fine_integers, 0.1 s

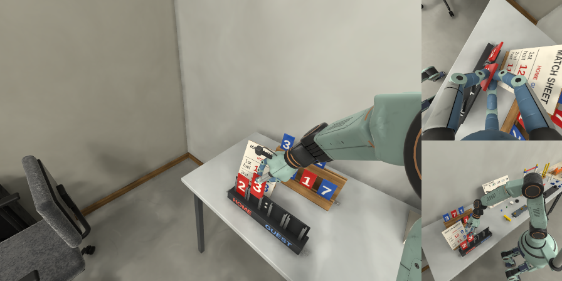R 465 -82 187, 42 30 -86, 53 -85 -3, 3, tips 0 -13 146, 6 4 146, -6 5 145. Base. Camera 66 190 667, 79 -18 -58, -23 -97 0
46502,-8212,18690,-27585,-7832,-7570,250,0,-1286,14612,559,435,14605,-635,453,14499,0,0,0

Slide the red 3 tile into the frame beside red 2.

46426,-8129,18083,-27588,-7836,-7551,0,0,-217,14059,-374,-364,13980,444,-178,13799,0,-2,0
